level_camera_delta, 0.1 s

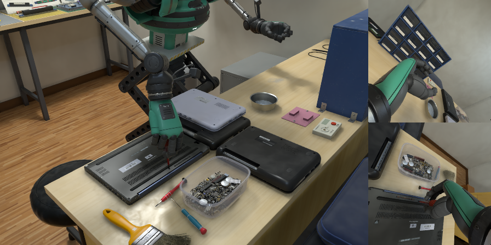R -56 497 700, -20 96 18, 40 25 -88, 10, tips 16 33 124, 24 59 125, 6 57 125, -10 44 56, -22 42 50. L 365 377 1313, -19 2 -98, -98 3 20, 42, tips 15 -18 124, 23 -75 126, 6 -75 125, -10 -40 66, -21 -39 60. Base. Camera 584, -1 51 86, 100 2 0

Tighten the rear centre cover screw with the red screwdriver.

R500501500500500500490t500516495i498491497m500496498r500500500l500500500 L500500500500500500501t500500500i500500500m500500500r500500499l500500500 B500500500
